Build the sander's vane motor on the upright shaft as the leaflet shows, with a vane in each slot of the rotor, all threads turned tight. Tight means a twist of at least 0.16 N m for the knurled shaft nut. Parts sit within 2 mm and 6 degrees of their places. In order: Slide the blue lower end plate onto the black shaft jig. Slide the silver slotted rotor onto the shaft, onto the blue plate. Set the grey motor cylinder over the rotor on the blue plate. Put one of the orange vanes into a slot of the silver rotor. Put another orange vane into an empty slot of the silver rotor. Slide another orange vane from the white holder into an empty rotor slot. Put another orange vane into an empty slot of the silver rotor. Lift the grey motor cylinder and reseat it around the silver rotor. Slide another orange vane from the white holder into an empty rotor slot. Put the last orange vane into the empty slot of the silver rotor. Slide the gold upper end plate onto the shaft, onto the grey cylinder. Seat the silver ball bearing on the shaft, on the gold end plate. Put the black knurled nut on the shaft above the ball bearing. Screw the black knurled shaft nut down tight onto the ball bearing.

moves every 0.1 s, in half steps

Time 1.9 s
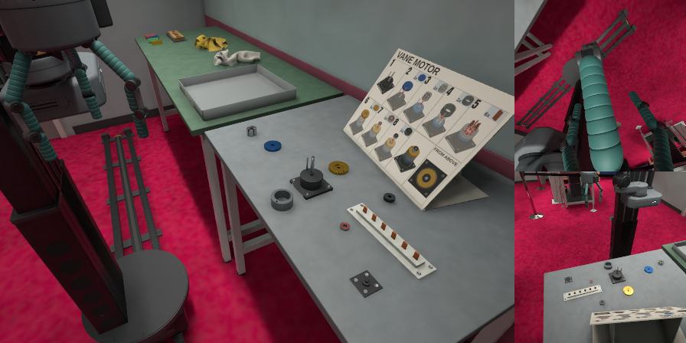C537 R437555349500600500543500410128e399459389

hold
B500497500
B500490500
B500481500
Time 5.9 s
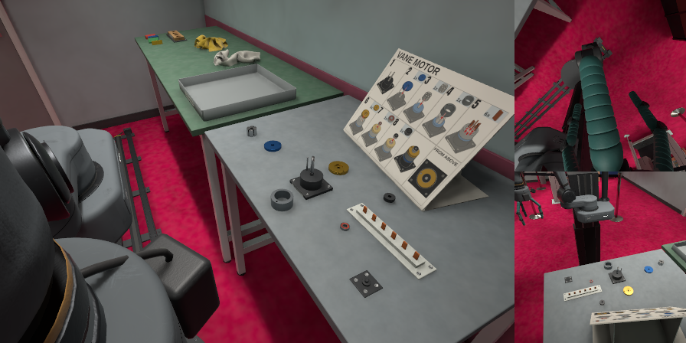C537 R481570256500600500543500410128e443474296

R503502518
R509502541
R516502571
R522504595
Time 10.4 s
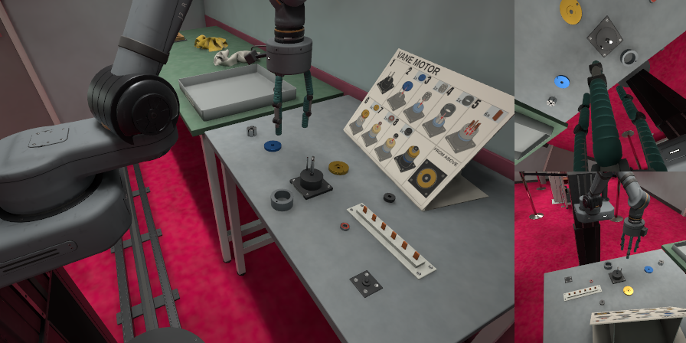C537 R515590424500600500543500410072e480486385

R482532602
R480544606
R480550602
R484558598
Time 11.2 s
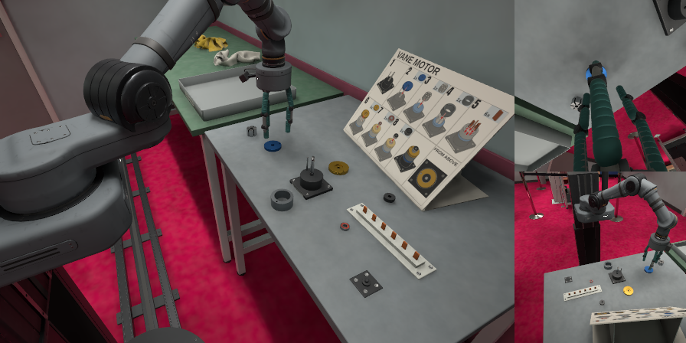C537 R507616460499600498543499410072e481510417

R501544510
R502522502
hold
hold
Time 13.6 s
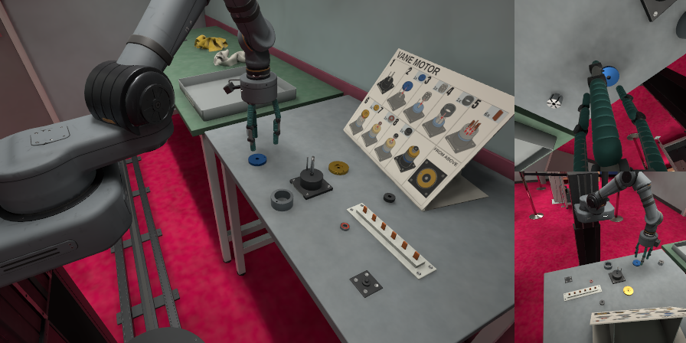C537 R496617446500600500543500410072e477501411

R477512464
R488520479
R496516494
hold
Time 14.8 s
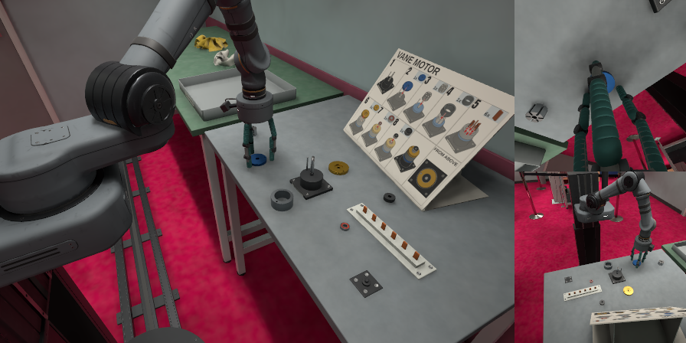C537 R494630442500600500543500410072e478505414

hold
hold
R500500500
R500500500500500500475
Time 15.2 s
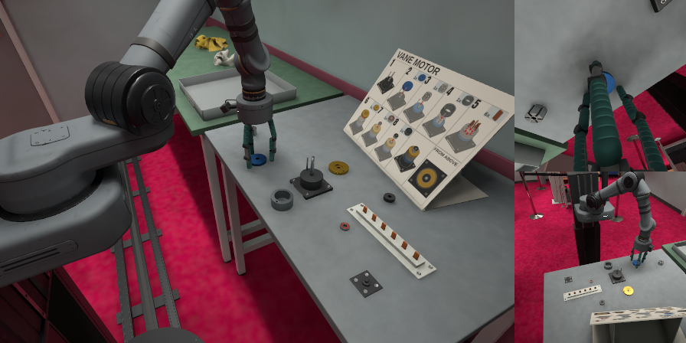C537 R494630442500600500543500410072e479506414

hold
hold
hold
hold
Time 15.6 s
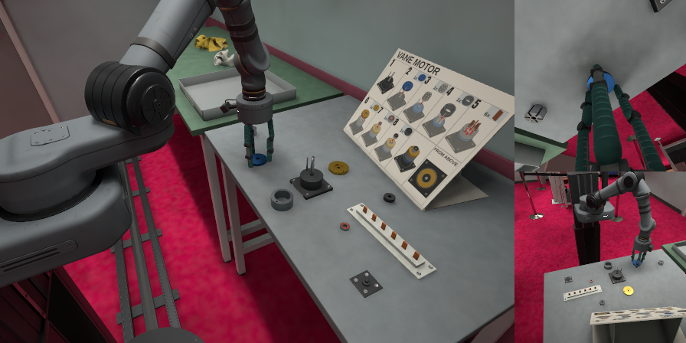C537 R494630442500600500543500410057e479506414

hold
R500498500
R502482498
R504460496500498500500
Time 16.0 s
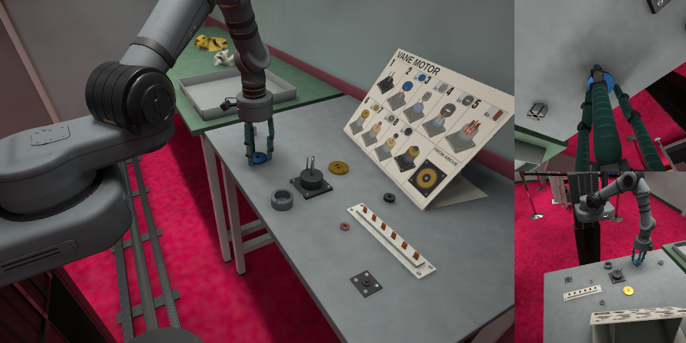C537 R494627442500600500543500410056e478505413

R513438485500484500500
R528424476500468500500
R543426462500450502500
R554436452498434502500
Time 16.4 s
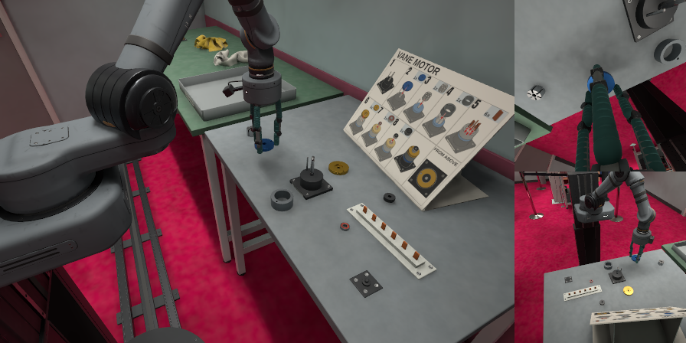C537 R500613437500600501562500422056e478495403

R562448443498422500500
R567458440500416500500
R569466438500412500500
R571470438500412500500
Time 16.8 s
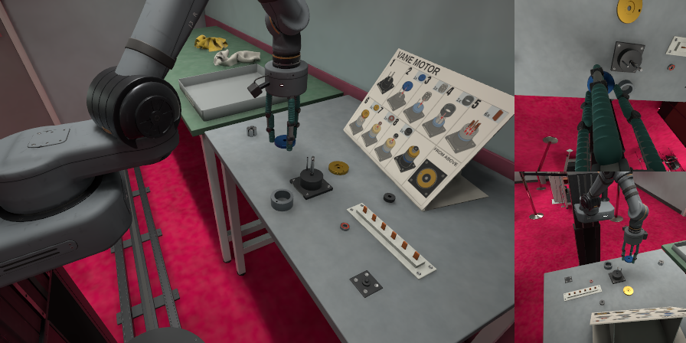C537 R516603422500600501598500481056e484491389

R569474436498414500500
R567480438498418498500
R556494449500426498500
R541508463500438500500
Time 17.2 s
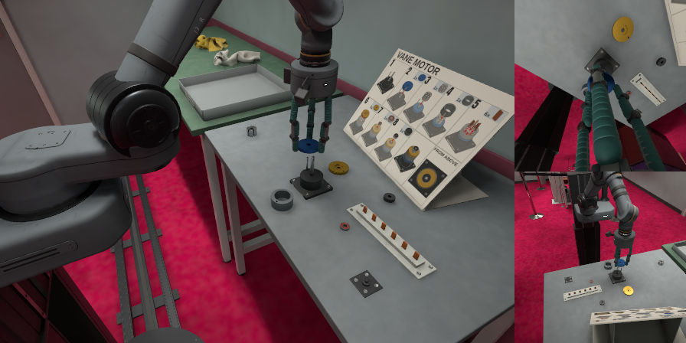C537 R529600410500600500592500538056e491492379

R524520480500458500500
R509526493500478498500
R500516502500490498500
R498504502
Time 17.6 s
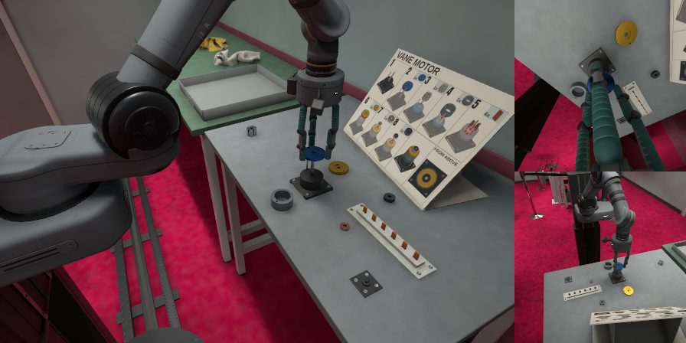C537 R531604409500600500585500552056e494494379

hold
hold
hold
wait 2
R500502500
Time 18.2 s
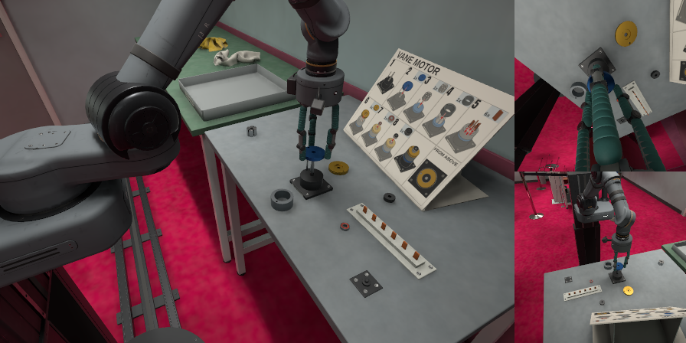C537 R531604409500600500585500552056e494494379

R498506500500498500500
R498510500
R500512500
R500512500
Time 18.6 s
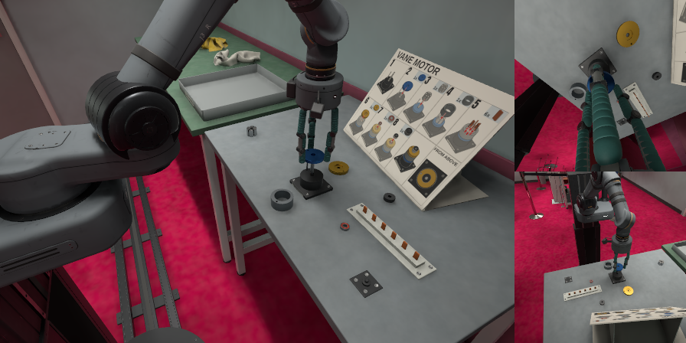C537 R531606409500600500585500553056e495495379

R500510500
R500510498
R500510498
R500510500
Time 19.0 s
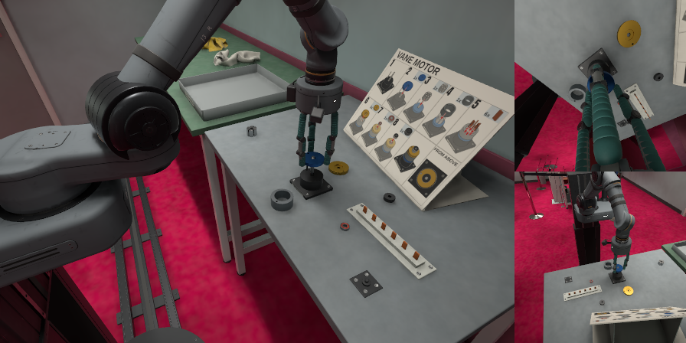C537 R531608409500600500585500553056e496496380

R500510500
R500510500
R500510500
R500510500
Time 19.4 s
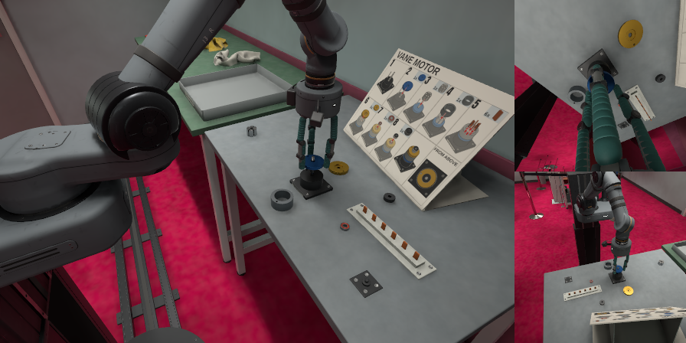C537 R531611409500600500585500553056e496498380

R500510500
R500510500
R500512500
R500510500
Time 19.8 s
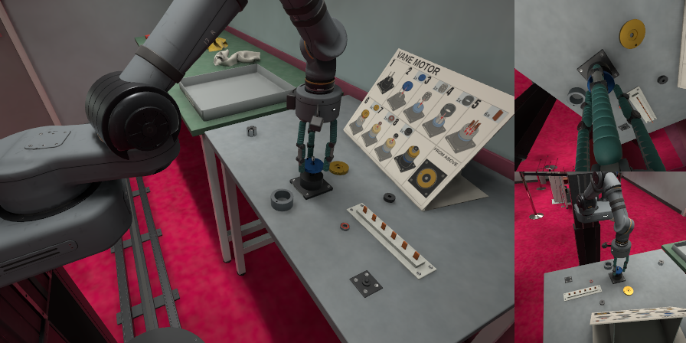C537 R531613409500600500585500553056e497499381

R500510500
R500510500
R500510500
R500510500
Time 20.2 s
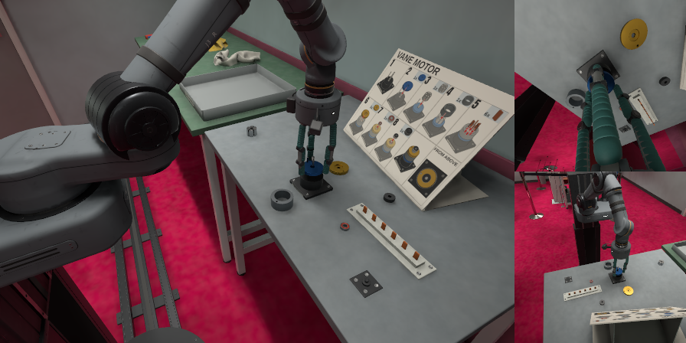C537 R531615409500600500585500553056e498500382

R500510500
R500510500
R500510500
R500512500
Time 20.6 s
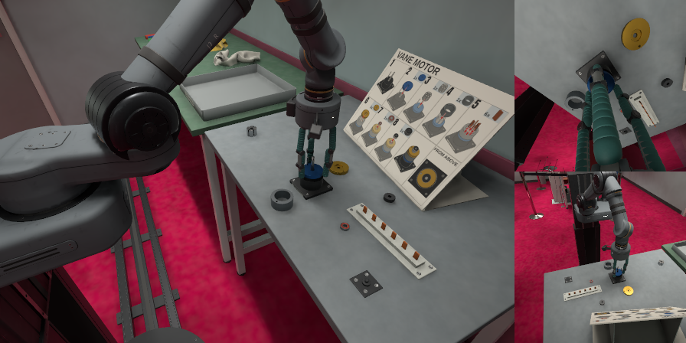C537 R531617409500600500585500553056e499501382

R500512500
R500510500
R500510500
R500508500
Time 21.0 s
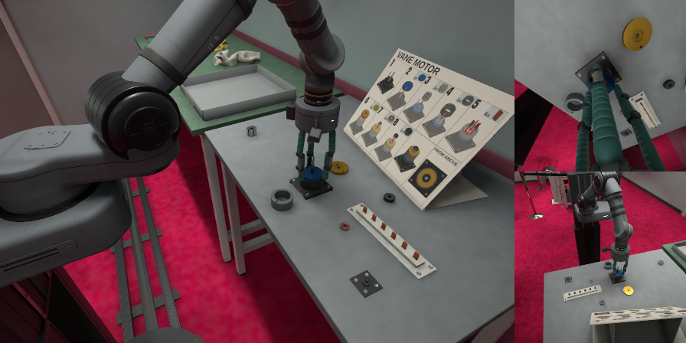C537 R531620409500600500585500553056e500503383

R500506500500498500500
hold
R500500500500500500500
hold
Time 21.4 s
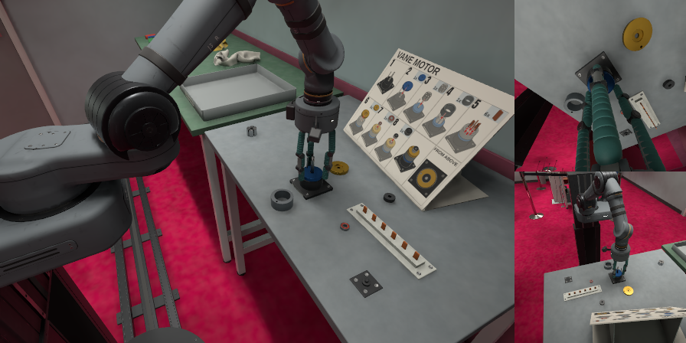C537 R531620409500600500585500553056e499503383

hold
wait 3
R500502502500500500513
hold
hold
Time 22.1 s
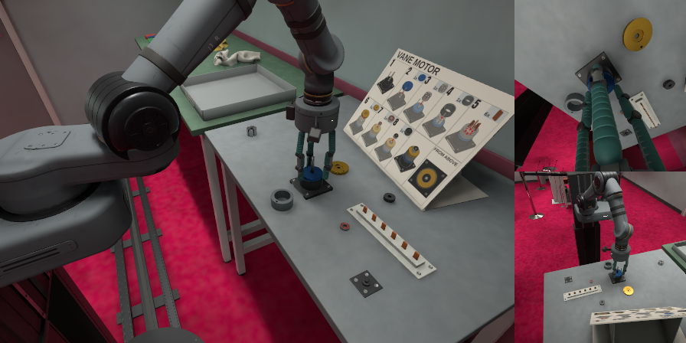C537 R531620409500600500585500553061e499503383

hold
hold
hold
R500488500
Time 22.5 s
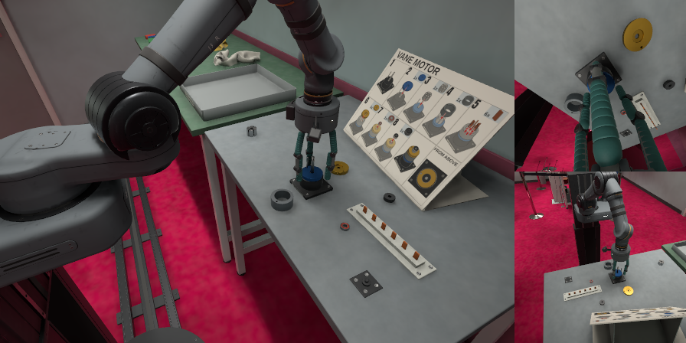C537 R531620409500600500585500553069e499503383

R500470500
R498446500
R498426498
R493426513
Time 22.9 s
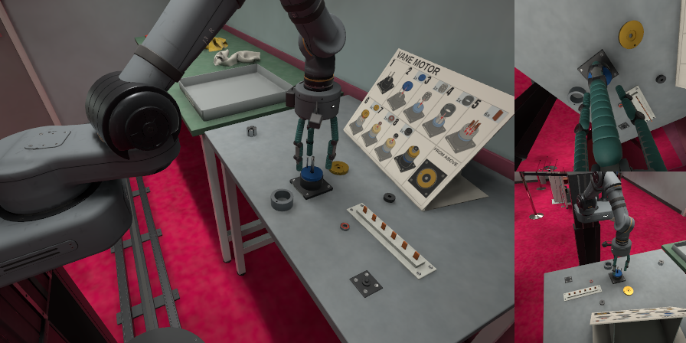C537 R531609409501600500585499553069e495497380

R481446536500502502500
R465470565498506502500
R453488588498506500500
R444498603500506500500
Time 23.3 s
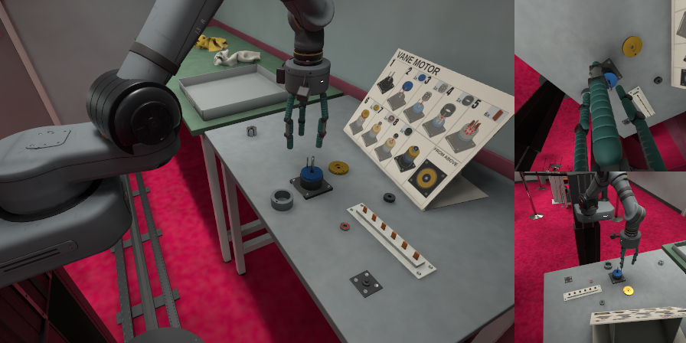C537 R526601419500600500586500551069e489494386

R440504607500508500500
R442510607500508500500
R444512605500508500500
R444514605500510500500
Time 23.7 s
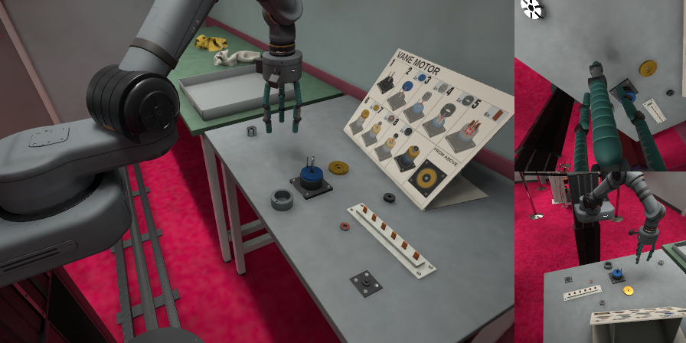C537 R511602445500600499589500545069e482499403

R442516605502510500500
R442520605502508500500
R444522603502508500500
R448528598502506500500
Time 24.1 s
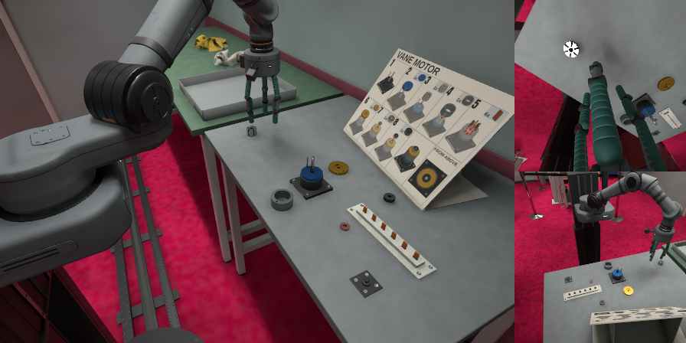C537 R500606464500600499592501539069e475508419

R451536592502506500500
R464540571502506498500
R479540542502504498500
R493528517
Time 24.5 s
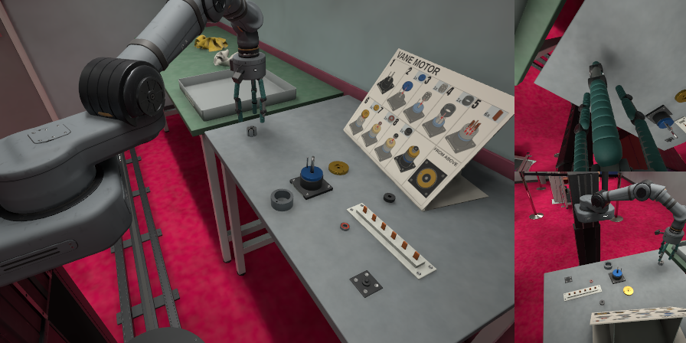C537 R490614482500600499594500535069e469521431

R500512504
hold
hold
hold
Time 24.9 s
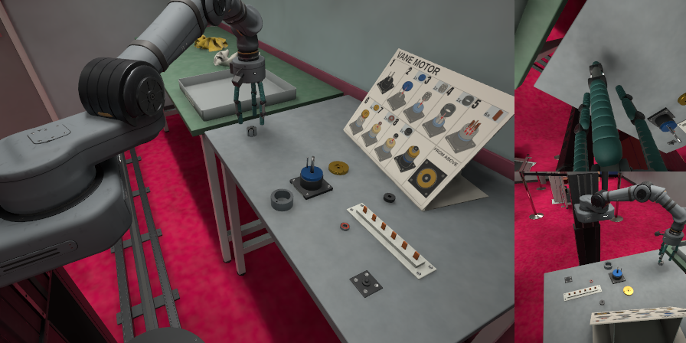C537 R490616483500600500594500534069e469521432

R498514500500502500481
R496528502
R494538502
R496542502
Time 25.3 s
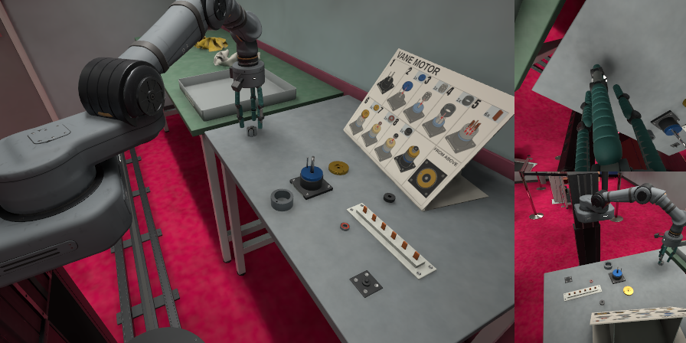C537 R489621483500600500594500534053e469524433

R500536500
R502524500
hold
R500504500
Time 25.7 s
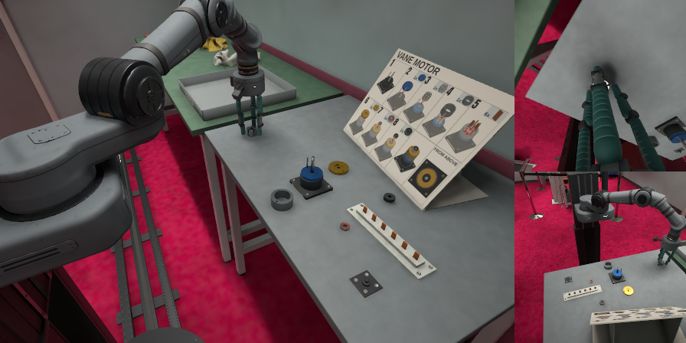C537 R489627483500600500594500534050e469528434

R498500500
hold
R500500500500500500475
hold
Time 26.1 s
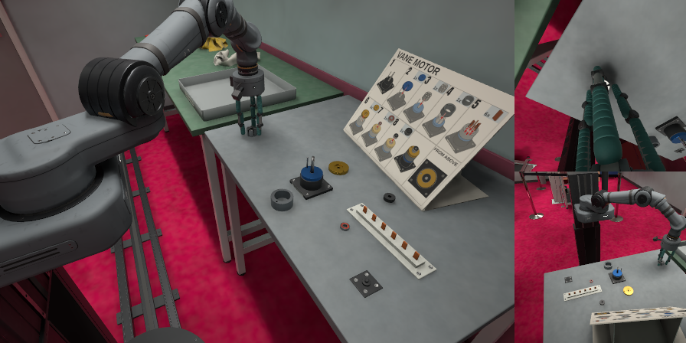C537 R489627483500600500594500534050e469528434

hold
hold
hold
hold
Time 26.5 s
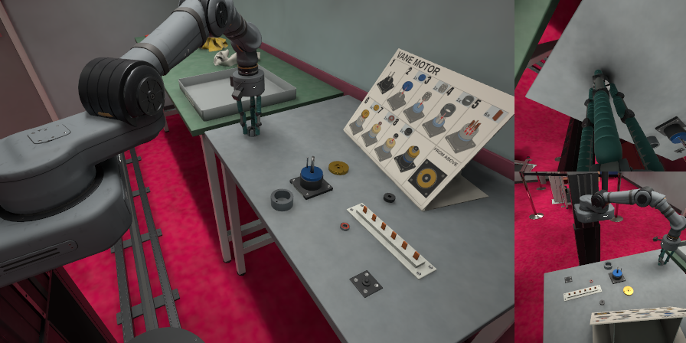C537 R489627483500600500594500534035e469528434

hold
hold
R500496500
R502482498
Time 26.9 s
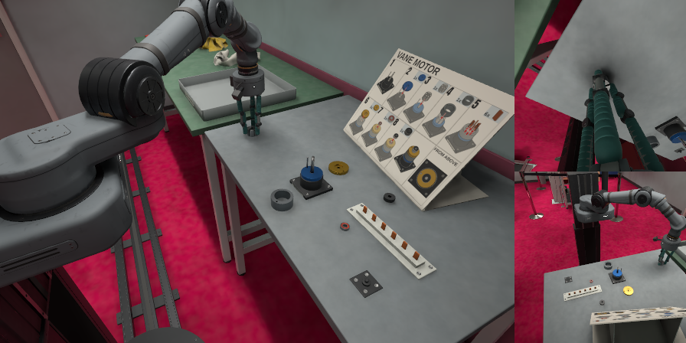C537 R489627483500600500594500534034e469528434

R504464494
R512442477
R523428456
R537428433500500502500
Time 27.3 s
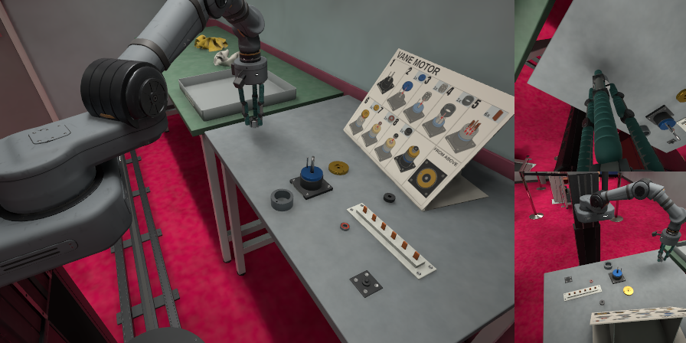C537 R492616479501600500594499534034e471517428

R545440416
R551452408
R553462405498498500500
R552470403
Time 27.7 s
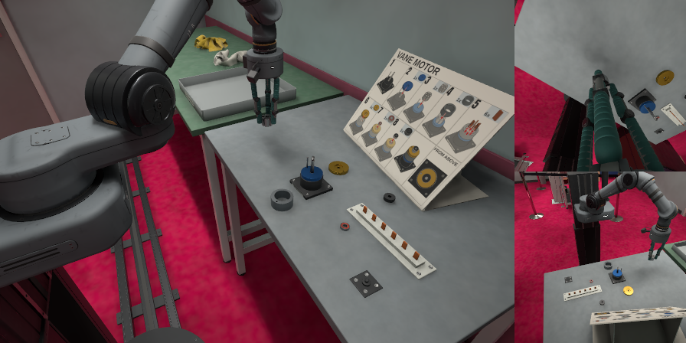C537 R504604457501600501594499534034e477503413

R552474402
R554476401498500502500
R554478401
R554480401498498500500
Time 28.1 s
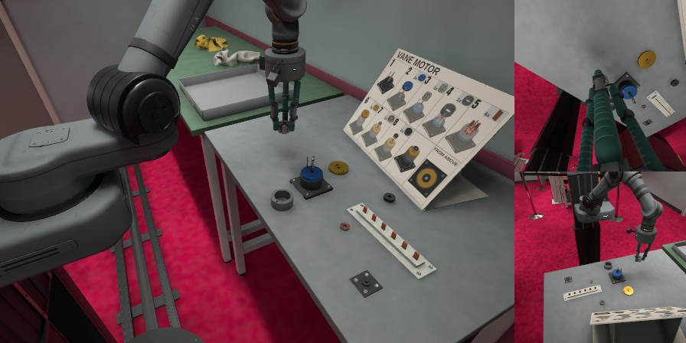C537 R516599436500600501594500535034e483495397

R554482401498498500500
R554484403
R553490405
R546500418
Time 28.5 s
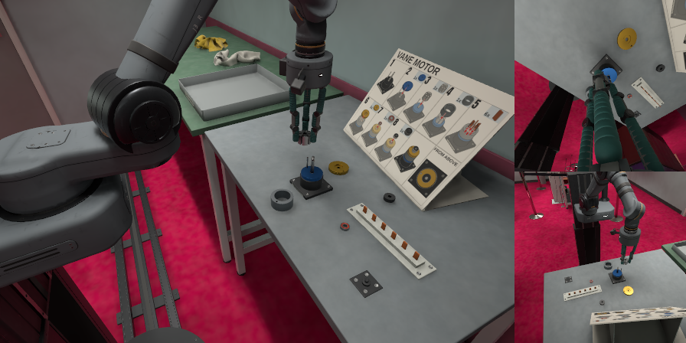C537 R527597415500600501593500535034e489492383

R535510437
R517520467
R505524490
R500516500
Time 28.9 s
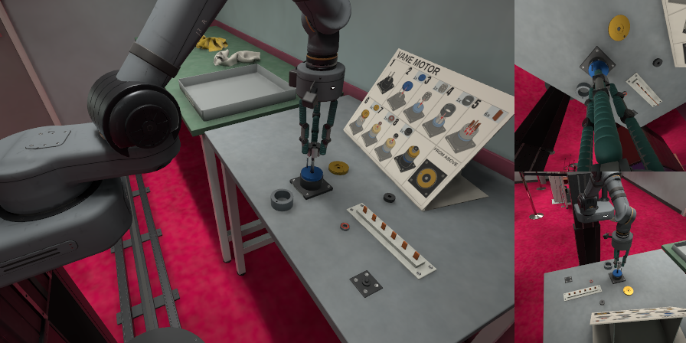C537 R531601409500600500594500535034e493493379

hold
hold
R500498500
hold
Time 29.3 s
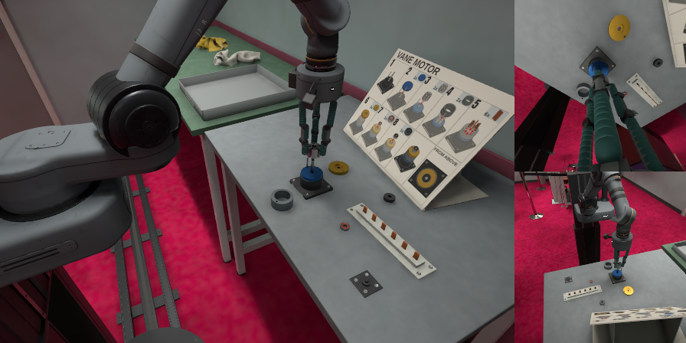C537 R531601409500600500593500535034e493493379

hold
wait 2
R500502500500502500500
R500506500500506500500
R500510500500508500500
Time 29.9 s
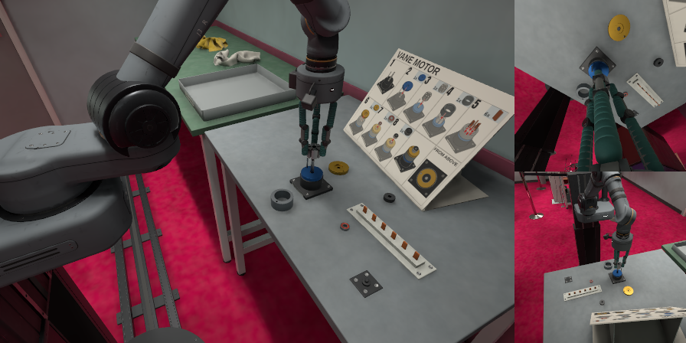C537 R531602409500600500594500534034e493493379

R500510500
R500510500
R500510500
R500510500
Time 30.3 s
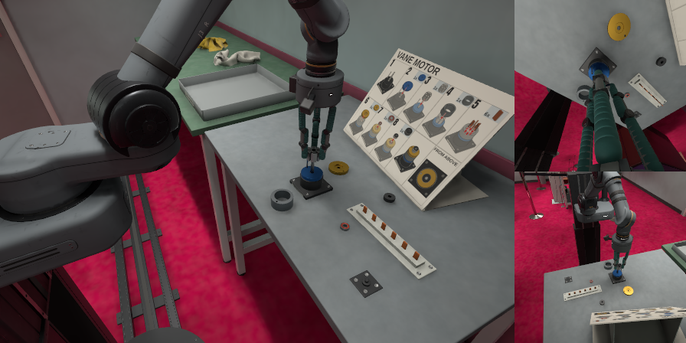C537 R531604409500600500595500532034e494494380

R500510500
R500510498
R500510500
R500510500
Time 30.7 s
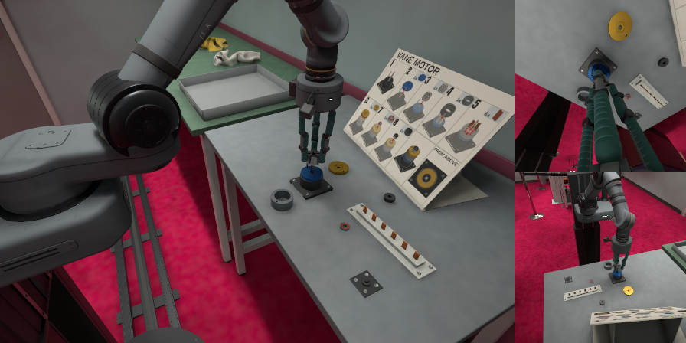C537 R531607409500600500595500532034e495495380

R500510500
R498510500
R498508500
R500508500
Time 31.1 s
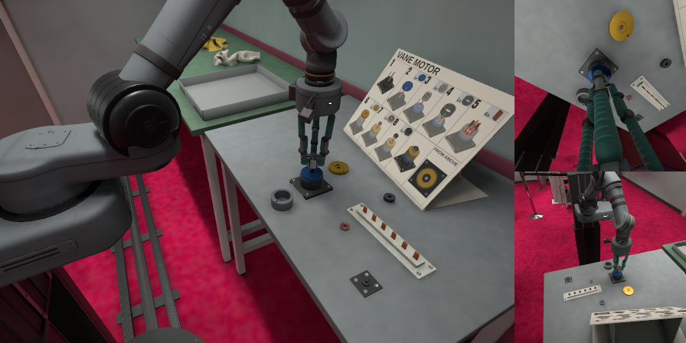C537 R531609409500600500595500532034e496496381

R500510500
R500510500
R500510500
R500510500
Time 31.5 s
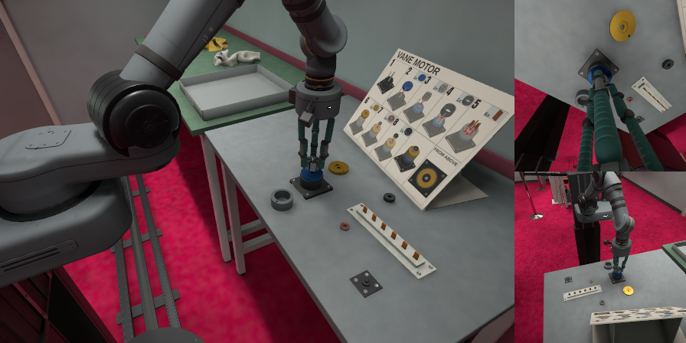C537 R531611409500600500595500532034e497498381

R500510500
R500510500
R500510500
R500510500
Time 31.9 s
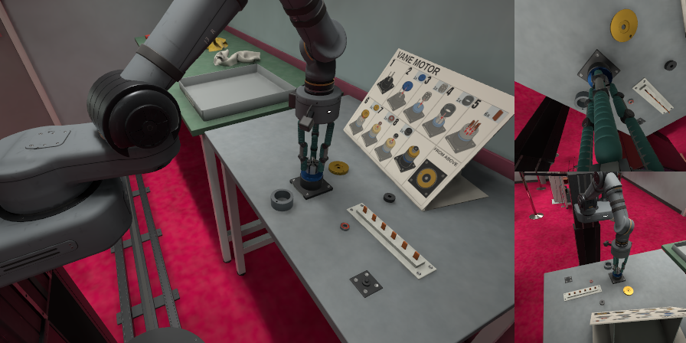C537 R531614409500600500595500532034e497499382

R500510500
R500508500
hold
hold
